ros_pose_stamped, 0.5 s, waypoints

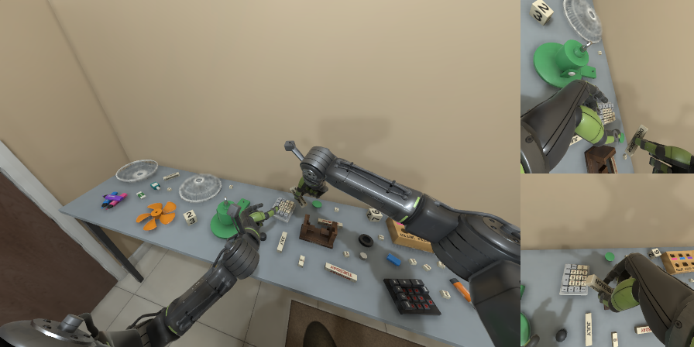R 579 43 176, 0 33 -94, 84 -51 -18, 6, tips 15 32 124, 16 61 125, 7 45 63, -10 42 56, -22 42 51. L 497 140 165, 87 -47 -12, -38 -81 46, 39, tips 15 -10 124, 15 -84 126, 6 -44 74, -10 -41 65, -22 -39 59. Base. Head 17 36. Camera 106 48 601, 77 23 -59, 30 -95 1
right_pose: {position: {x: 0.5787, y: 0.0428, z: 0.1758}, orientation: {x: -0.865, y: -0.472, z: -0.080, w: 0.150}}
right_gripper: {position: 0.0057}
right_thumb: {thumb_x: 0.0152, thumb_y: 0.0324, thumb_z: 0.1236}
right_index: {index_x: 0.0162, index_y: 0.0607, index_z: 0.1249}
right_middle: {middle_x: 0.0066, middle_y: 0.0455, middle_z: 0.0627}
right_ring: {ring_x: -0.0099, ring_y: 0.0421, ring_z: 0.0559}
right_little: {little_x: -0.0218, little_y: 0.0421, little_z: 0.0509}
left_pose: {position: {x: 0.4970, y: 0.1400, z: 0.1646}, orientation: {x: 0.748, y: -0.006, z: 0.586, w: 0.312}}
left_gripper: {position: 0.0387}
left_thumb: {thumb_x: 0.0146, thumb_y: -0.0102, thumb_z: 0.1242}
left_index: {index_x: 0.0147, index_y: -0.0840, index_z: 0.1255}
left_middle: {middle_x: 0.0059, middle_y: -0.0437, middle_z: 0.0736}
left_ring: {ring_x: -0.0098, ring_y: -0.0407, ring_z: 0.0647}
left_little: {little_x: -0.0216, little_y: -0.0393, little_z: 0.0588}
base: {forward: 0.0000, left: 0.0000, turn_left: 0.000}
head: {pan: 0.305, tilt: 0.630}

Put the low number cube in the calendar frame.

right_pose: {position: {x: 0.5670, y: -0.0383, z: 0.1631}, orientation: {x: -0.776, y: -0.624, z: 0.073, w: -0.061}}
right_gripper: {position: 0.0000}
right_thumb: {thumb_x: 0.0162, thumb_y: 0.0409, thumb_z: 0.1210}
right_index: {index_x: 0.0175, index_y: 0.0514, index_z: 0.1221}
right_middle: {middle_x: 0.0066, middle_y: 0.0451, middle_z: 0.0629}
right_ring: {ring_x: -0.0100, ring_y: 0.0423, ring_z: 0.0558}
right_little: {little_x: -0.0214, little_y: 0.0421, little_z: 0.0508}
left_pose: {position: {x: 0.4779, y: 0.2045, z: 0.1993}, orientation: {x: 0.807, y: -0.285, z: 0.479, w: 0.194}}
left_gripper: {position: 0.0396}
left_thumb: {thumb_x: 0.0147, thumb_y: -0.0094, thumb_z: 0.1242}
left_index: {index_x: 0.0147, index_y: -0.0846, index_z: 0.1255}
left_middle: {middle_x: 0.0061, middle_y: -0.0439, middle_z: 0.0742}
left_ring: {ring_x: -0.0099, ring_y: -0.0408, ring_z: 0.0658}
left_little: {little_x: -0.0213, little_y: -0.0393, little_z: 0.0590}
base: {forward: -0.0001, left: 0.0000, turn_left: 0.000}
head: {pan: 0.305, tilt: 0.628}
